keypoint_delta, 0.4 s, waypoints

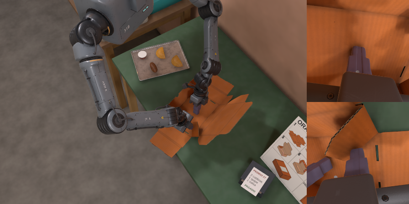R 80 1573 829, 36 91 19, -57 38 -72, 0. L 121 1602 933, -13 94 -30, -66 -31 -69, 0. Base. Camera 1618, -6 85 53, 100 7 0

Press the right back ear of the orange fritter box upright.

R445485468466515485459511477 L496508503498499497504501503 B500500500
